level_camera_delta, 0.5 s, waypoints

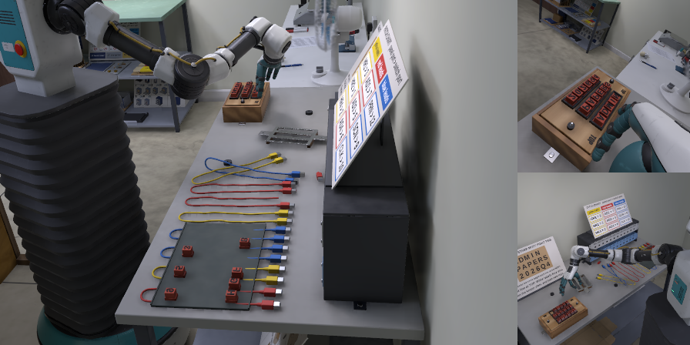R -36 605 1682, -24 97 0, -5 -1 100, 78, tips 16 -4 125, 21 44 121, 4 135 117, -15 133 109, -35 115 95. Base. Camera 1570, -3 48 88, 100 7 0

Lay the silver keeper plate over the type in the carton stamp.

R506503499500501500498t500500500i499496496m500500500r500500500l497508491 B523445385
